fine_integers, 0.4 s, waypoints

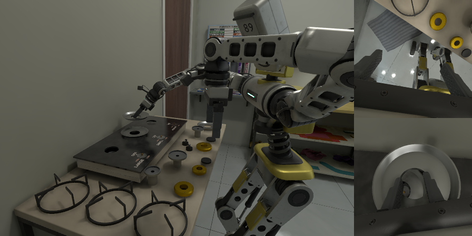R 654 -270 171, 67 1 -74, 1 -100 0, 38. L 308 260 315, 0 0 -100, 0 -100 0, 110. Base. Camera 407 796 517, 1 -95 -32, -100 -2 2
65353,-27047,17120,-29310,-219,-11220,3798,30830,26008,31548,31413,9,-3,11000,0,0,0

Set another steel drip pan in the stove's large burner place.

67869,-17475,16249,-29210,-692,-11161,4655,30820,26006,31548,31406,10,-8,11000,-12,1,-1
